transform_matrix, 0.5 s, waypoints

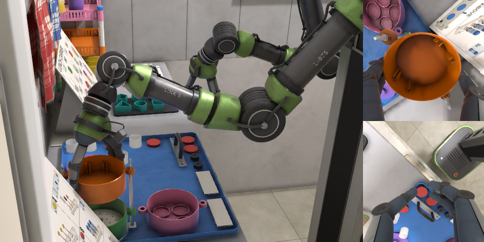R 316 -260 125, 0 0 -100, -76 64 1, 21, tips 0 -20 145, 12 19 146, -12 19 146. L 665 179 171, 0 1 -100, 71 70 1, 125, tips 0 71 146, 12 -72 147, -12 -71 146. Base. Camera 660 1103 761, -18 -87 -45, -98 19 2
right matrix: -0.644 -0.765 -0.005 0.316 -0.765 0.644 0.002 -0.260 0.001 0.005 -1.000 0.125; gripper: 0.021; thumb: 0.000 -0.020 0.145; index: 0.012 0.019 0.146; middle: -0.012 0.019 0.146
left matrix: -0.704 0.710 0.002 0.665 0.710 0.704 0.013 0.179 0.008 0.011 -1.000 0.171; gripper: 0.125; thumb: 0.000 0.071 0.146; index: 0.012 -0.072 0.147; middle: -0.012 -0.071 0.146
base: 0.000 0.000 0.000

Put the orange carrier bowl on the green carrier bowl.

right matrix: -0.644 -0.765 -0.004 0.316 -0.765 0.644 0.002 -0.260 0.001 0.005 -1.000 0.124; gripper: 0.022
left matrix: -0.704 0.710 0.005 0.665 0.710 0.704 0.006 0.179 0.001 0.008 -1.000 0.105; gripper: 0.110; thumb: 0.000 0.061 0.149; index: 0.012 -0.064 0.149; middle: -0.012 -0.061 0.149
